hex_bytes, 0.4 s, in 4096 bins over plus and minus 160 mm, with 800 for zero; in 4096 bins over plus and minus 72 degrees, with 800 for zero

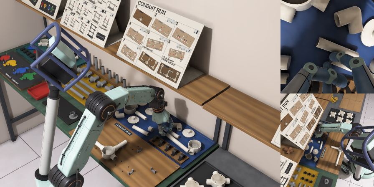R 131 1265 1416, 24 97 0, 63 -16 -76, 20, tips 0 27 108, 12 7 147, -12 7 147. Base. Camera 1294, 0 58 81, 100 0 0

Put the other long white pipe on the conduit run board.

82686571F809808863CC98005A89EE8908507F777284D7FF800800800
